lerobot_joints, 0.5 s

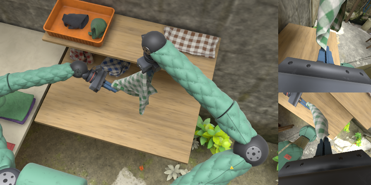R joints 125 45 -89 106 120 -104 16, 652 -176 577, 2 3 -100, 76 -65 0, 3. L joints 75 49 -76 115 120 -44 -43, 690 11 261, -5 -88 -47, -100 5 1, 2. Torso joints 648. Base. Camera -19 -317 1705, 45 13 -89, 28 -96 1
{"right_j1.pos": 124.5, "right_j2.pos": 45.1, "right_j3.pos": -89.4, "right_j4.pos": 105.6, "right_j5.pos": 120.2, "right_j6.pos": -104.3, "right_j7.pos": 15.8, "right_grip.pos": 3, "left_j1.pos": 75.3, "left_j2.pos": 48.9, "left_j3.pos": -75.6, "left_j4.pos": 115.0, "left_j5.pos": 119.8, "left_j6.pos": -44.4, "left_j7.pos": -43.1, "left_grip.pos": 2, "t1.pos": 648.3, "forward.pos": 0.0, "left.pos": 0.0, "turn_left.pos": 0.0}

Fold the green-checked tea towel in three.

{"right_j1.pos": 120.0, "right_j2.pos": 50.8, "right_j3.pos": -89.9, "right_j4.pos": 107.5, "right_j5.pos": 114.5, "right_j6.pos": -100.5, "right_j7.pos": 7.4, "right_grip.pos": 0, "left_j1.pos": 86.3, "left_j2.pos": 51.7, "left_j3.pos": -80.5, "left_j4.pos": 116.7, "left_j5.pos": 110.1, "left_j6.pos": -53.6, "left_j7.pos": -32.5, "left_grip.pos": 0, "t1.pos": 647.9, "forward.pos": 0.0, "left.pos": 0.0, "turn_left.pos": 0.0}
